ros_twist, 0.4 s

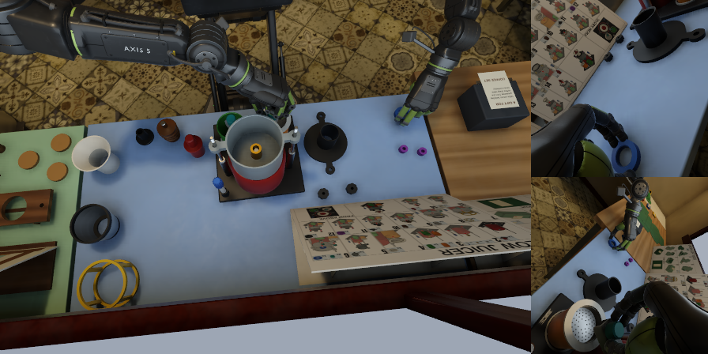R 393 44 934, 20 0 -98, 4 100 1, 23, tips 15 29 124, 23 66 125, 6 67 125, -10 43 56, -22 42 51. L 361 438 785, 3 2 -100, -84 54 -1, 35, tips 15 -20 124, 24 -70 126, 6 -70 125, -10 -43 56, -22 -42 51. Base. Camera 722 1 1513, -29 2 -96, 13 99 -2

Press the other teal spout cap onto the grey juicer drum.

right_twist: {linear: {x: -0.002, y: -0.001, z: 0.051}, angular: {x: 0.00, y: 0.00, z: -0.02}}
right_gripper: {position: 0.030}
right_thumb: {thumb_x: 0.000, thumb_y: -0.002, thumb_z: 0.000}
right_index: {index_x: 0.000, index_y: -0.002, index_z: 0.002}
right_middle: {middle_x: 0.001, middle_y: 0.000, middle_z: 0.000}
right_ring: {ring_x: 0.000, ring_y: -0.003, ring_z: 0.014}
right_little: {little_x: 0.000, little_y: -0.003, little_z: 0.014}
left_twist: {linear: {x: 0.000, y: 0.000, z: 0.000}, angular: {x: 0.00, y: 0.00, z: 0.00}}
left_gripper: {position: 0.020}
left_thumb: {thumb_x: 0.000, thumb_y: 0.000, thumb_z: 0.000}
left_index: {index_x: 0.000, index_y: 0.000, index_z: 0.000}
left_middle: {middle_x: 0.000, middle_y: 0.000, middle_z: 0.000}
left_ring: {ring_x: 0.000, ring_y: 0.000, ring_z: 0.000}
left_little: {little_x: 0.000, little_y: 0.000, little_z: 0.000}
cmd_vel: {linear: {x: 0.000, y: 0.000}, angular: {z: 0.000}}
